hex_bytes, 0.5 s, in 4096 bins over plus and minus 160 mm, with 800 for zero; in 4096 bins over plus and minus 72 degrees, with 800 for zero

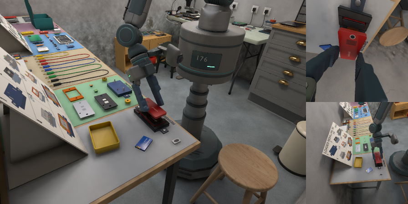R 39 380 557, 44 78 -45, 80 -11 59, 47. Base. Camera 1249, 3 56 83, 100 -5 0

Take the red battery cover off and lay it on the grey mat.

70D6E682C7F691293D959800800800
